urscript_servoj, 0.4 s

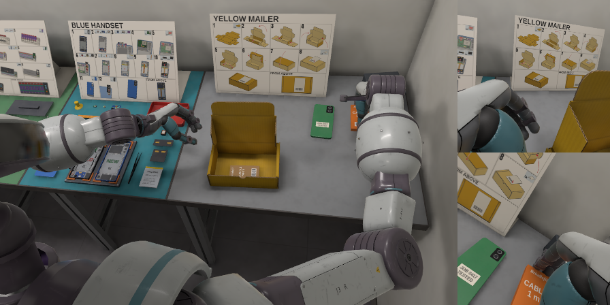R joints 66 40 -30 68 48 -61 1, 898 -443 77, 1 -1 -100, 99 11 1, 105, tips 20 -6 154, 29 121 156, 6 119 154. L joints 63 50 -62 121 28 -52 96, 664 47 132, 11 -63 -77, -98 -18 0, 36, tips 22 -30 153, 30 -86 155, 6 -86 155. Torso joints 496. Base. Camera 22 -358 986, 55 25 -79, 29 -95 -10
servoj([1.1451, 0.6909, -0.5287, 1.1869, 0.8355, -1.0659, 0.0180]) # right
rq_move(29) # right
set_thumb([0.020, -0.006, 0.154]) # right
set_index([0.029, 0.121, 0.156]) # right
set_middle([0.006, 0.119, 0.154]) # right
servoj([1.0950, 0.8718, -1.0757, 2.1138, 0.4825, -0.9156, 1.6760]) # left
rq_move(178) # left
set_thumb([0.022, -0.030, 0.153]) # left
set_index([0.030, -0.086, 0.155]) # left
set_middle([0.006, -0.086, 0.155]) # left
set_torso([0.496])
set_base([0.000, 0.000, 0.0000])

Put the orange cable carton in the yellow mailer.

servoj([1.0672, 0.7887, -0.4963, 1.3821, 1.0024, -1.1349, -0.1259]) # right
rq_move(61) # right
set_thumb([0.020, 0.009, 0.156]) # right
set_index([0.029, 0.114, 0.158]) # right
set_middle([0.006, 0.110, 0.154]) # right
servoj([1.0953, 0.8711, -1.0761, 2.1123, 0.4832, -0.9152, 1.6753]) # left
set_index([0.030, -0.087, 0.154]) # left
set_middle([0.006, -0.086, 0.154]) # left
set_base([0.000, 0.000, 0.0003])
